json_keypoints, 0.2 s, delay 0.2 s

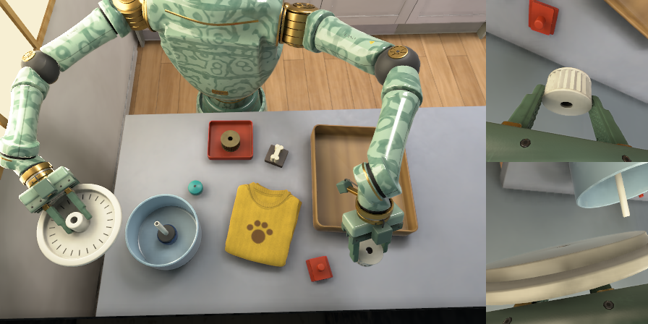R 732 -206 195, 58 74 -34, -79 61 1, 38. L 689 455 190, 43 22 -88, -44 90 1, 59. Base. Camera 861 208 937, -41 -8 -91, -16 99 -1
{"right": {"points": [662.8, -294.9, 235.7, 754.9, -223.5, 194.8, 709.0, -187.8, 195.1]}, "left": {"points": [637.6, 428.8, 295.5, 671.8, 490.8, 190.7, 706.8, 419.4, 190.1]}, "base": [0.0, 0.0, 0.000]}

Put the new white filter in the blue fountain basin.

{"right": {"points": [662.3, -295.2, 236.3, 752.1, -222.0, 195.6, 710.9, -189.9, 195.9]}, "left": {"points": [637.1, 336.0, 298.4, 677.5, 392.5, 193.4, 703.8, 320.8, 192.7]}, "base": [-0.1, 0.2, 0.000]}
